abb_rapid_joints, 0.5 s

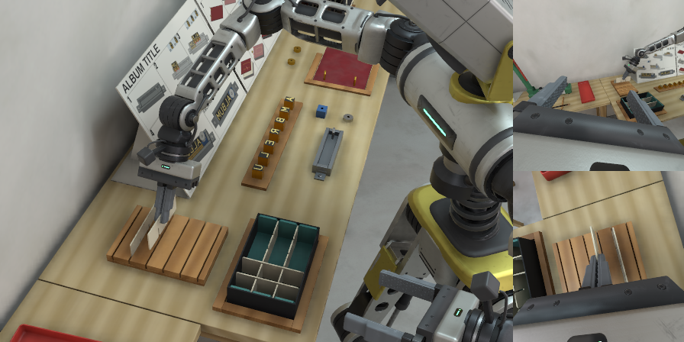R joints 93 48 -117 88 -76 38 -21, 542 -202 86, 29 39 -88, 80 -61 0, 2. L joints 6 29 47 132 -78 88 -40, 356 286 357, 67 -73 -14, -74 -62 -28, 110. Torso joints 451. Base. Camera 687 748 1051, -25 -71 -66, -95 31 4
T_ROB_R: MoveAbsJ [92.9,47.9,-116.5,87.8,-75.9,38.0,-21.0], vmax, fine, tool0;
T_ROB_R: g_MoveTo 1.7;
T_ROB_L: MoveAbsJ [5.9,29.1,47.4,132.4,-78.4,87.8,-40.1], vmax, fine, tool0;
T_ROB_L: g_MoveTo 110.0;
Set_torso [451.0];
Set_base [0.0,0.0,0.0];

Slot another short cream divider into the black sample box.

T_ROB_R: MoveAbsJ [98.7,51.7,-121.2,110.1,-111.9,40.4,36.9], vmax, fine, tool0;
T_ROB_R: g_MoveTo 0.0;
T_ROB_L: MoveAbsJ [5.7,28.9,47.5,132.4,-78.5,87.9,-40.3], vmax, fine, tool0;
Set_torso [452.1];
Set_base [-0.1,0.0,0.0];
